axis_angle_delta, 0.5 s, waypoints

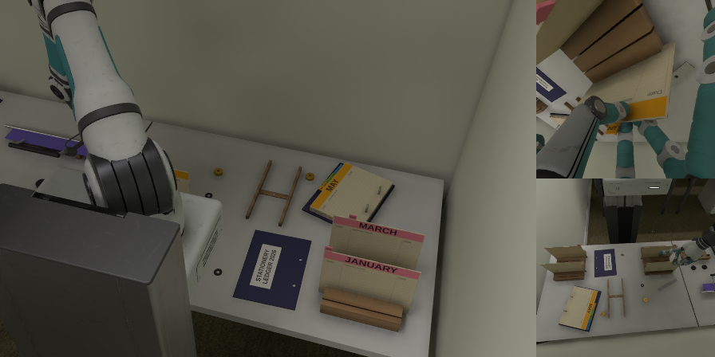R 466 256 149, 6 -42 -91, 100 4 5, 0, tips 0 -5 144, 106 -35 135, 6 6 147, -5 6 147, -106 -35 135. Base. Camera -487 -351 1135, 70 18 -69, 27 -96 2

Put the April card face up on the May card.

position: 0.0 -0.6 6.1; rotation: -0.06 0.90 -0.43 0.1; gripper: 2.9; thumb: 0.0 2.7 -2.3; index: -1.1 0.4 0.8; middle: -1.9 -2.5 -2.5; ring: 1.8 -2.5 -2.5; little: 0.9 0.3 0.6
base: 0.0 0.0 0.0
